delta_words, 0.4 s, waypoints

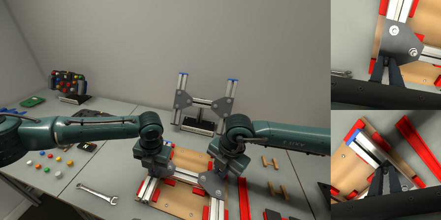R 187 463 268, 0 100 0, 65 1 -76, 13. L -40 462 278, 0 100 0, 95 0 -32, 13. Base. Camera 1382, 0 59 81, 100 0 0

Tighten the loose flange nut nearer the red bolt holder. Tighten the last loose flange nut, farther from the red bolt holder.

R right 0 cw 7 close 13 L left 1 cw 7 close 13 B500500500
